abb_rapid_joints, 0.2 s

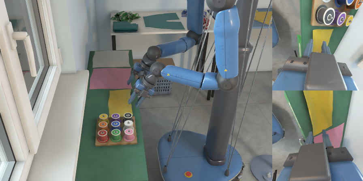R joints -35 -15 111 -19 -70 -52, 411 -67 813, 53 -1 -85, 85 0 53, 32. L joints -25 -19 114 -14 -66 116, 413 117 814, 53 0 -85, 85 -1 53, 32. Torso joints 703. Base. Camera 480 1312 1682, -5 -83 -55, -100 7 0
T_ROB_R: MoveAbsJ [-35.2,-15.1,111.0,-19.4,-70.1,-51.9], vmax, fine, tool0;
T_ROB_R: g_MoveTo 31.9;
T_ROB_L: MoveAbsJ [-24.7,-18.9,114.0,-13.9,-66.2,116.4], vmax, fine, tool0;
T_ROB_L: g_MoveTo 31.9;
Set_torso [702.6];
Set_base [0.0,0.0,0.0];

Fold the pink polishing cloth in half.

T_ROB_R: MoveAbsJ [-31.9,-11.6,111.4,-14.2,-77.3,-57.3], vmax, fine, tool0;
T_ROB_R: g_MoveTo 38.9;
T_ROB_L: MoveAbsJ [-22.0,-14.9,114.3,-9.8,-74.9,111.9], vmax, fine, tool0;
T_ROB_L: g_MoveTo 38.9;
Set_base [0.0,-0.1,0.0];
